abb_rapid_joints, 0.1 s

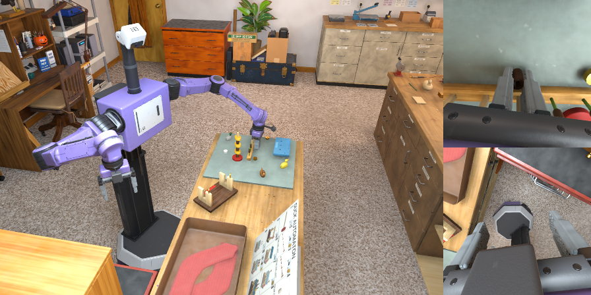R joints 144 85 59 99 -22 -147 109, 418 -482 333, 0 0 -100, -57 -82 0, 94. L joints 76 67 87 81 -68 -87 -130, 522 451 33, 0 0 -100, 18 -98 0, 16. Torso joints 803. Base. Camera 1206 -1054 1130, -44 70 -56, 85 52 -1
T_ROB_R: MoveAbsJ [144.3,84.8,59.1,99.2,-22.3,-146.7,108.6], vmax, fine, tool0;
T_ROB_R: g_MoveTo 94.0;
T_ROB_L: MoveAbsJ [75.6,66.9,86.9,80.6,-67.6,-86.9,-130.0], vmax, fine, tool0;
T_ROB_L: g_MoveTo 16.5;
Set_torso [802.5];
Set_base [0.0,0.0,0.0];

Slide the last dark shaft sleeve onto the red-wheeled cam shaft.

T_ROB_L: MoveAbsJ [76.7,67.5,87.0,81.5,-66.9,-88.4,-129.3], vmax, fine, tool0;
T_ROB_L: g_MoveTo 0.4;
